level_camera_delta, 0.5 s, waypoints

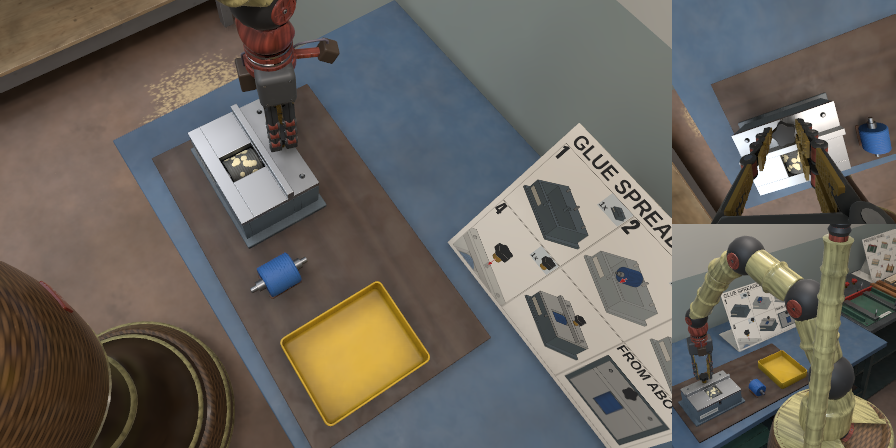R -67 698 455, 1 100 0, 26 0 -97, 37. Camera 832, 3 92 38, 100 -4 0

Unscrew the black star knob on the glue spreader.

R496499498500475501512
